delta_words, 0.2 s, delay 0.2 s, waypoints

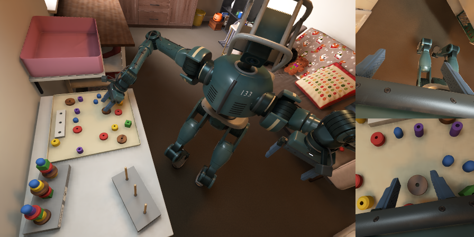R -268 718 648, -58 77 -26, -41 0 91, 60. L 438 458 245, 0 100 0, -81 0 58, 110. Base. Camera 778, 13 76 64, 98 -17 0

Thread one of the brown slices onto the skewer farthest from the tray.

R down 30 ccw 1 L right 0 B500500500
